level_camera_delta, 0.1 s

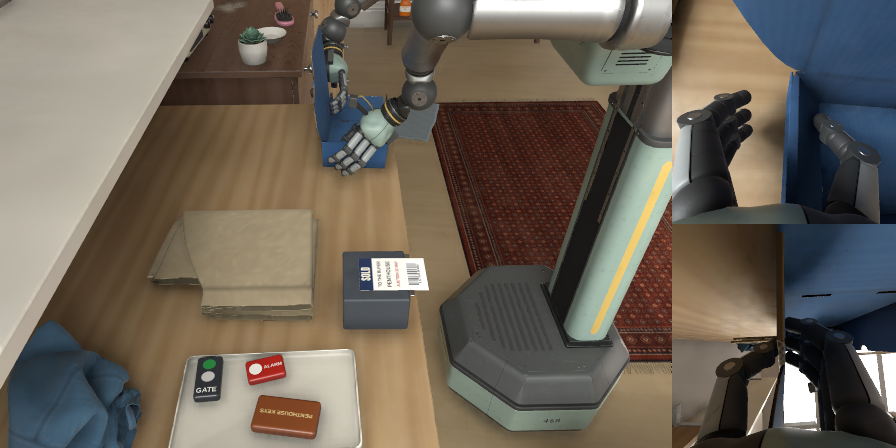R -27 667 1307, -5 58 -82, 100 2 -4, 0, tips 0 -8 142, 23 8 145, 0 7 145, -23 6 145. L 4 678 1086, -72 69 6, 7 -1 100, 73, tips 0 45 145, 23 -45 147, 0 -46 147, -23 -46 147. Base. Camera 721, -1 64 77, 100 1 0

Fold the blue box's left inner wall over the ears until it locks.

R502506499500500499500t500519489i500484492m500492497r500493497 L499501501500500501492t500495500i500503500m500504500r500504500 B500500500
